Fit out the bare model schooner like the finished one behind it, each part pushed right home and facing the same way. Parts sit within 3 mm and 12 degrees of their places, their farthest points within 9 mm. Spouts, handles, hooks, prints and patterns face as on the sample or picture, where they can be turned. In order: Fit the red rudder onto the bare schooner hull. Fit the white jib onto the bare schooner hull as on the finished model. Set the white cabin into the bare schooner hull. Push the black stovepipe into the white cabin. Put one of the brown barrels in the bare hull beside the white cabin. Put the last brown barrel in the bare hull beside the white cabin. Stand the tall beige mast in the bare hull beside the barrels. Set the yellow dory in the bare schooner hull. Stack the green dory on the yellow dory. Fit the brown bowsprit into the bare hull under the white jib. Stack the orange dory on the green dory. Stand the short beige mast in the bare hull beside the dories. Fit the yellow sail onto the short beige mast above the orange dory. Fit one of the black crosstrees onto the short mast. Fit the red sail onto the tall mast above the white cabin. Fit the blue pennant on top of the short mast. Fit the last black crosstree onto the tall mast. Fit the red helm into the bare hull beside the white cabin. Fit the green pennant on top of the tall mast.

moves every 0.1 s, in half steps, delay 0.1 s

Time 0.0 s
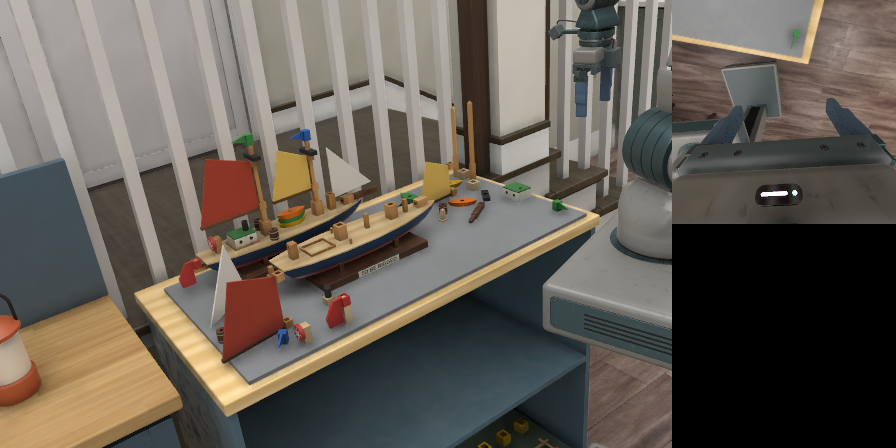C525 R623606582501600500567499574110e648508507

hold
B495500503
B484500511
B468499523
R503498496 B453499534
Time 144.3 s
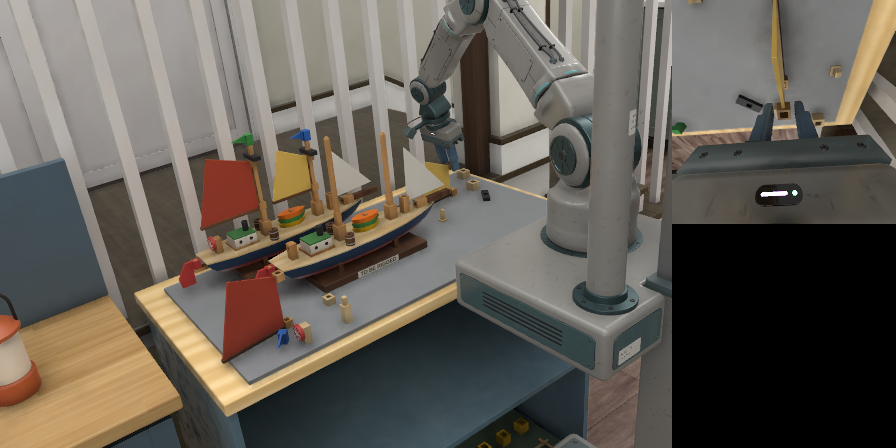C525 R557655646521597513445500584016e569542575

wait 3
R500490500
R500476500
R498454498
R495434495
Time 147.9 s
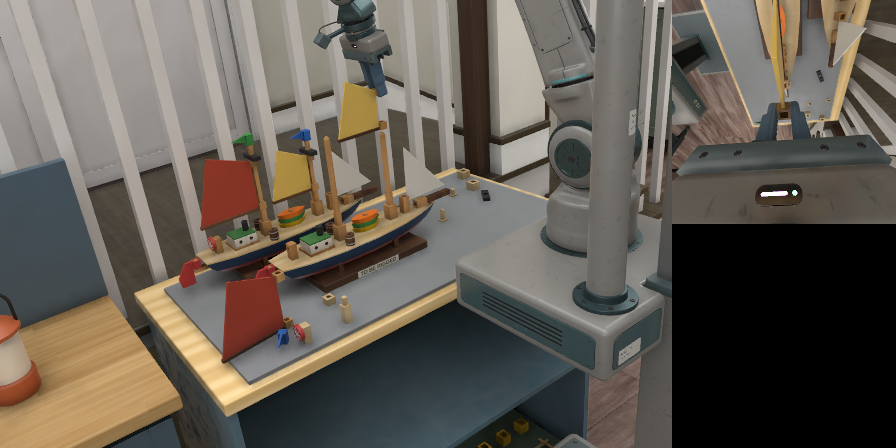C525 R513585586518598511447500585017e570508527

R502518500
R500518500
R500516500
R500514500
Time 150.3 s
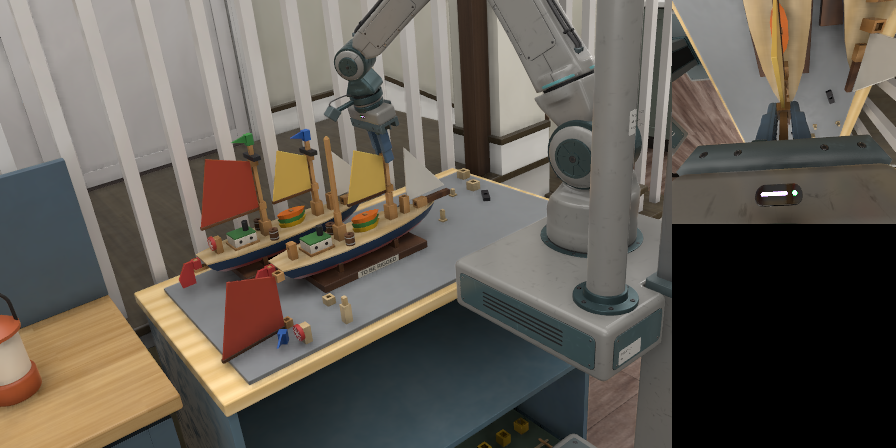C525 R513622586518598511445501584017e561515537

hold
R500514500
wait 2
R500508500
R500502500500500500510
R500500500500500500509
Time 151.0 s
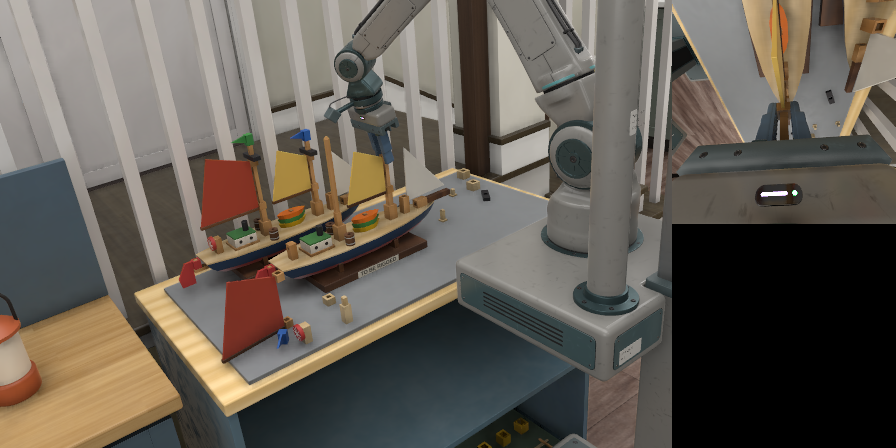C525 R513622586518598512445500584017e561515537

hold
hold
hold
hold
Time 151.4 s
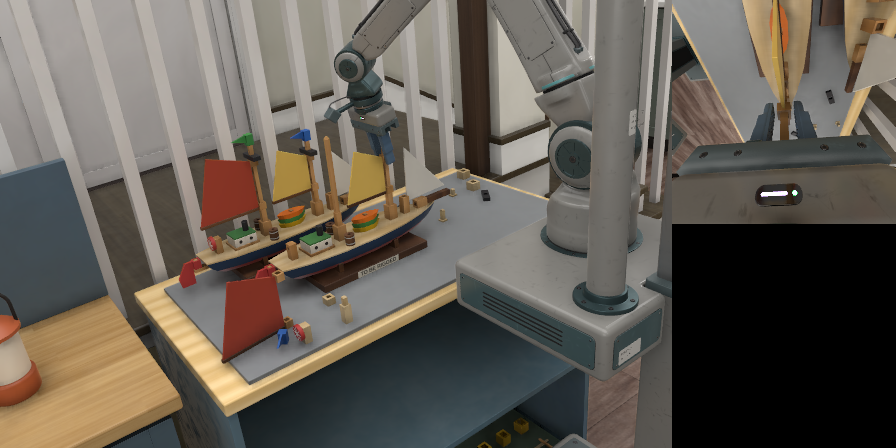C525 R512622586518598512445500584026e561515537

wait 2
R500488500
R500474500
R500450500
R502432500
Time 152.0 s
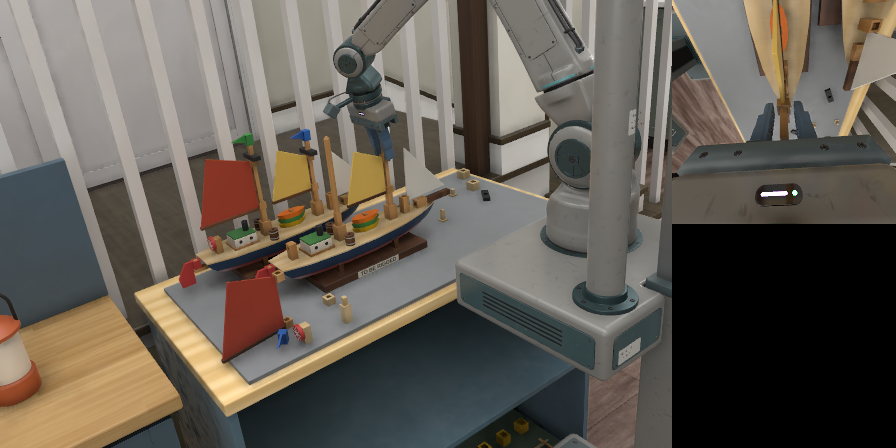C525 R512619586518598512445500584026e562514536

R506424503
R513432510500502502500
R533462525500504502500
R554494543500508502500
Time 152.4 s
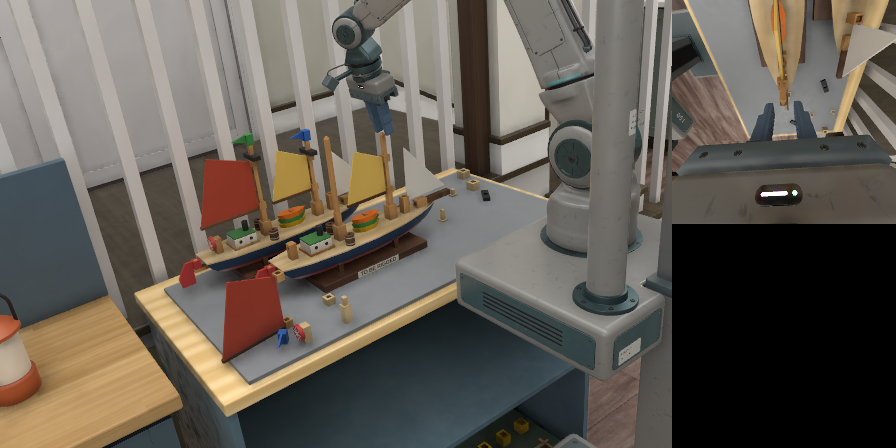C525 R514605588517598511446500584026e567511532

R572526558499512504500
R579544565499514506539
R581556565499518506500
R579558563501520506500
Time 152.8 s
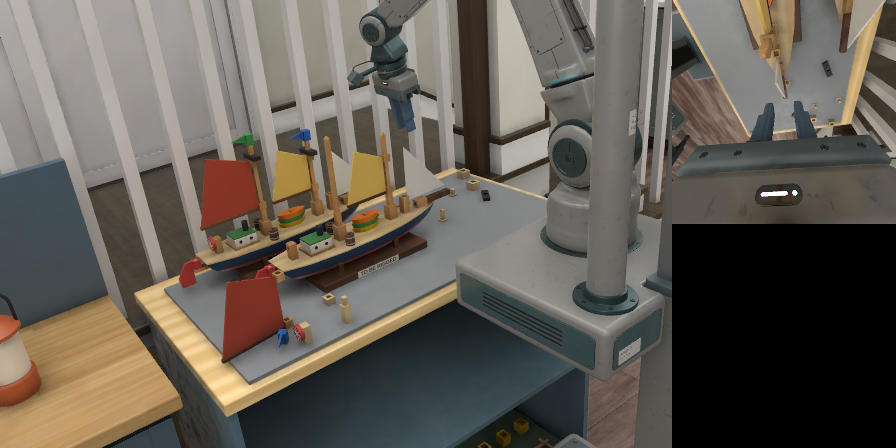C525 R528610599515598510453499588040e571511534

R576564560501524508500
R576566560500526510500
R574568560498530510500
R574570558498530510500
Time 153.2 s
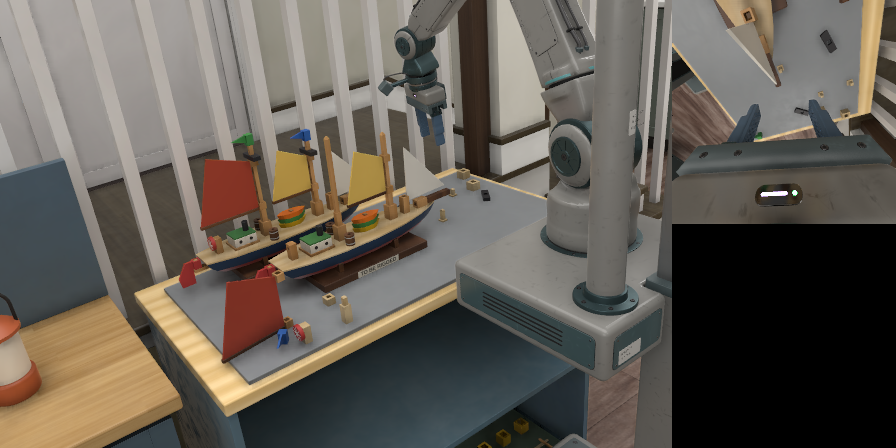C525 R544623611511599507469497595065e574514543

R570572555497530510500
R570574555497530510500
R568576557497528508500
R566578555499524506500
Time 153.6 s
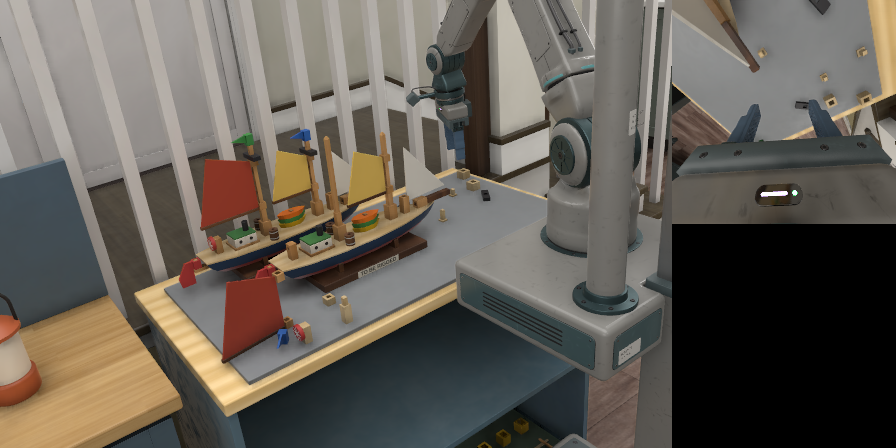C525 R558638623505600503490498599065e577521556

R563580552499520506500
R561582548499518506500e521558562
R554580543499514504500e518558557
R544572533500510502500
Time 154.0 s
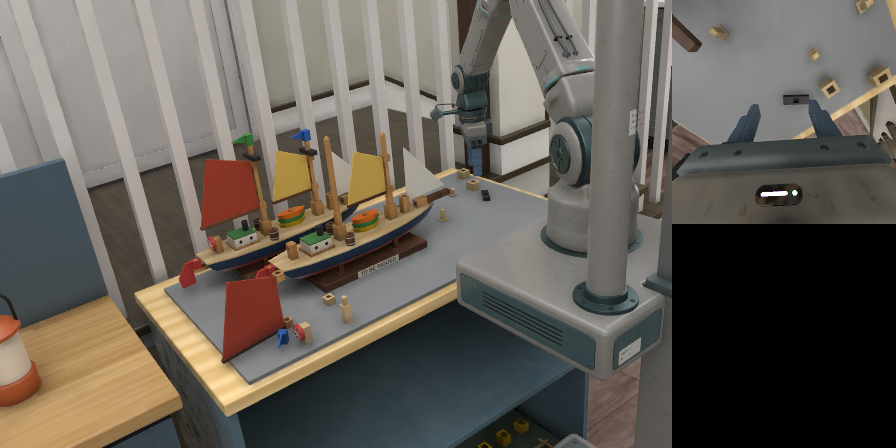C525 R571655633501600501504499600065e582532570

R529562523500506502500
R518552513500504502500
R507538507
R502522502500502500500
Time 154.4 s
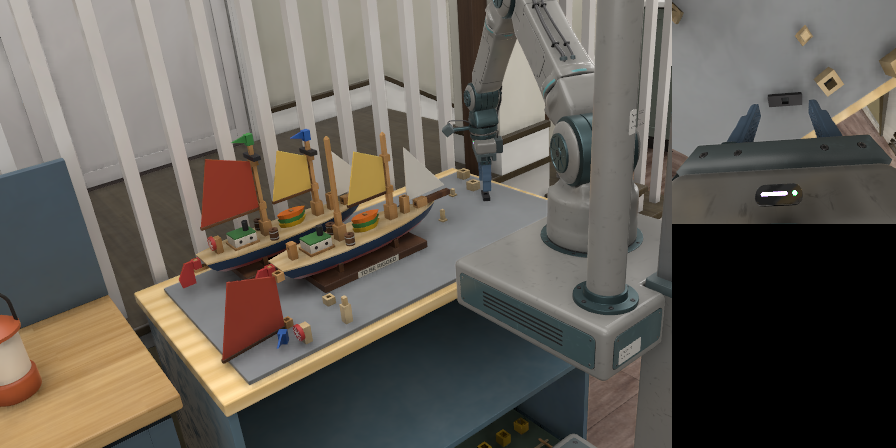C525 R576667637500600500508500600065e585542578

R500510500
hold
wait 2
R500504500
R500508500
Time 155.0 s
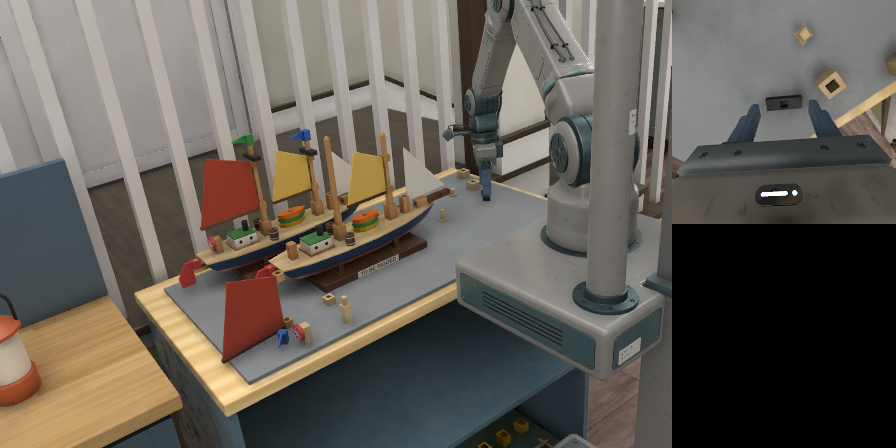C525 R576669637500600500509500600065e585544580

R500518500
R500526500
R500524500
R500514500
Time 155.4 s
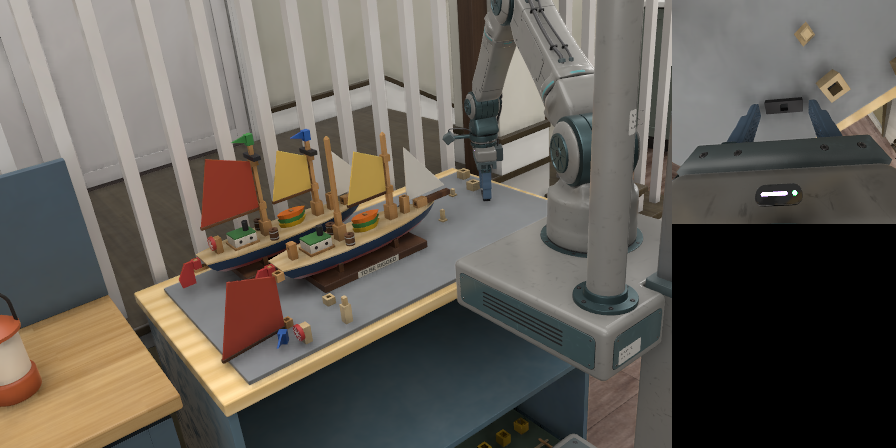C525 R576672637500600500509500600065e585546581

hold
hold
R500500500500500500460
R500500500500500500460
R500500500500500500460
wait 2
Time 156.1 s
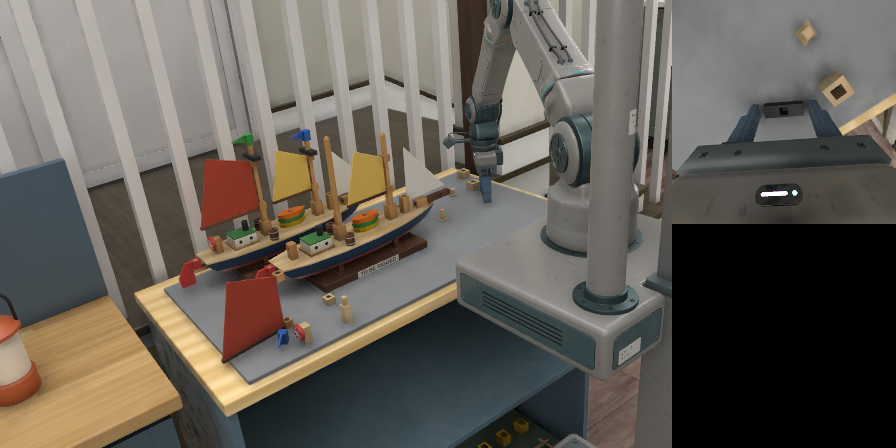C525 R576674637500600500509500600065e585547582

hold
R500500500500500500460
R500500500500500500490
R500500500500500500490
R500498498500500500490
hold
R500500500
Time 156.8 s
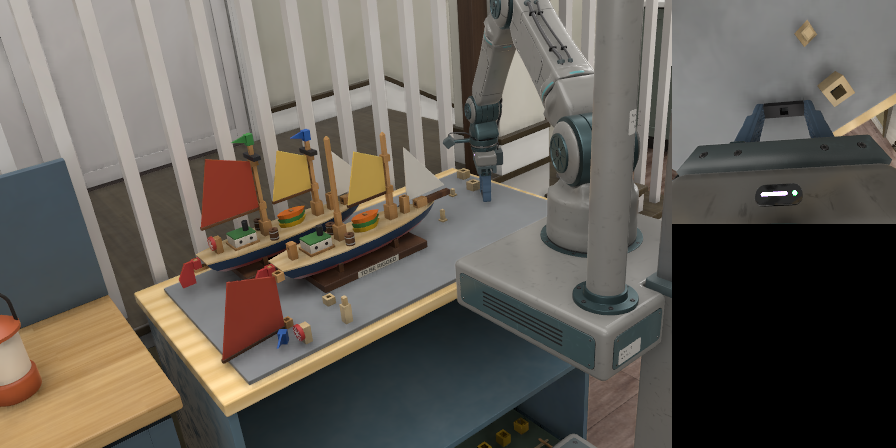C525 R576674637500600500509500600052e585547582

hold
hold
hold
hold
R500488500
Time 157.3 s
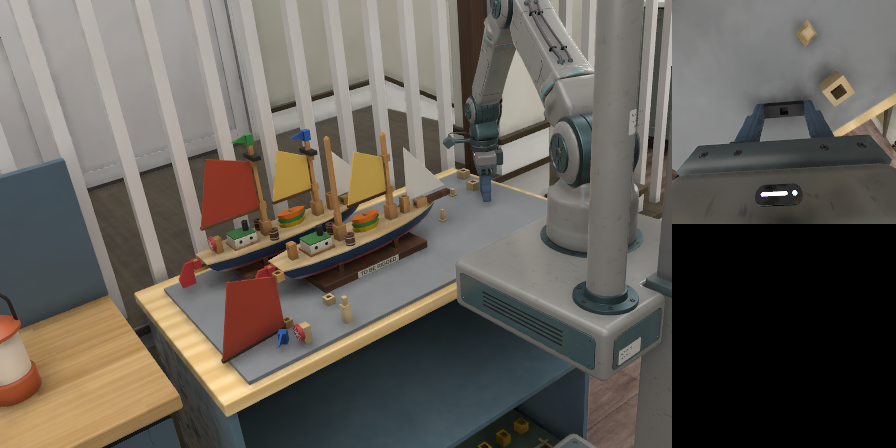C525 R576674637500600500509500600052e585547582

R498476498
R491454493500496500500
R480436485500494500500
R465418474500492500500
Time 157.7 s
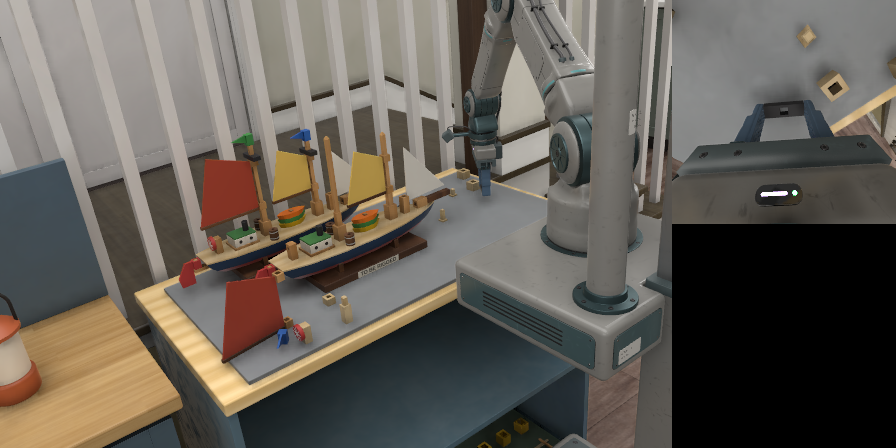C525 R575668636500600500507500600052e585544580

R453410462500490500500
R444410455500486500500
R442412453500482500500
R439416450498480500500
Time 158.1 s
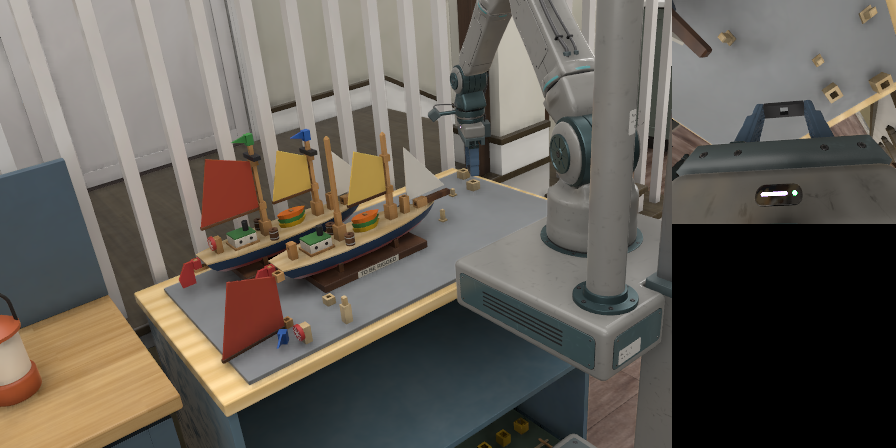C525 R566650629500600501499499600052e582531569

R437418450498478500500
R435420448498474500500
R435422448500472500500
R435424448500472500500
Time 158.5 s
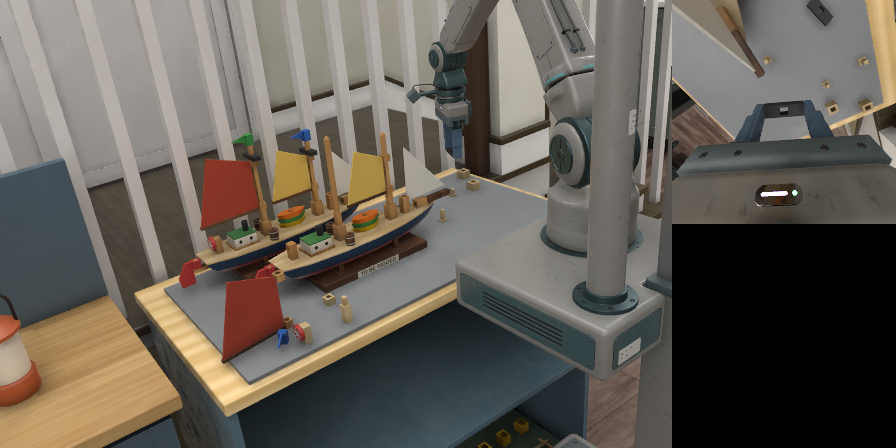C525 R553633619500600500483500598052e580521556

R431426447500472500500
R432426445500474500500
R430428443500474500500
R430430443498476500500
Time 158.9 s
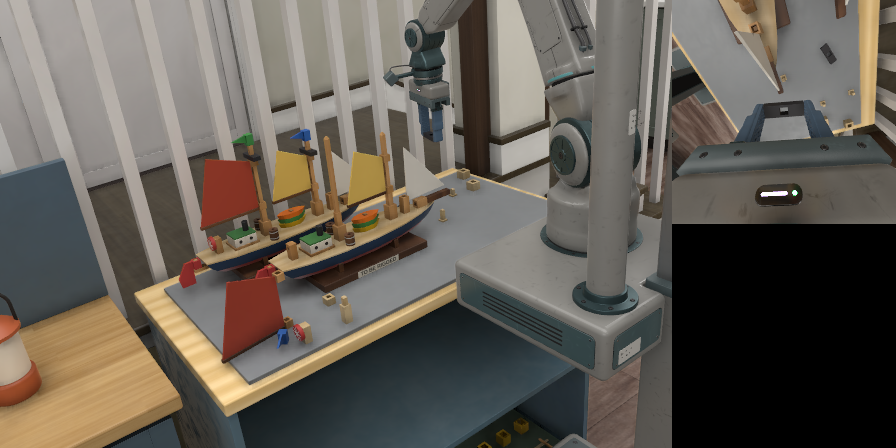C525 R540618608500600501465499594052e578514545

R428432442498478500500
R426436442500482500500
R428440442500486500500
R432452445500488500500
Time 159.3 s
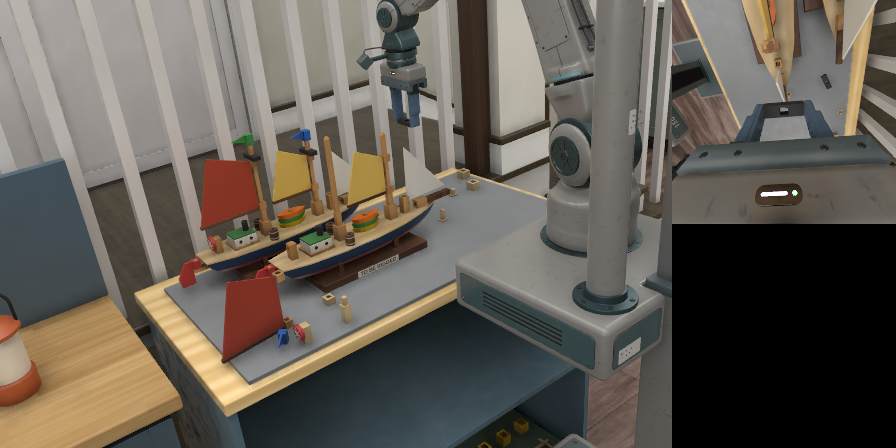C525 R525605596501600501451499587052e577510535

R437468452498490500500
R451494462498494500500
R465512474500496500500
R484522485
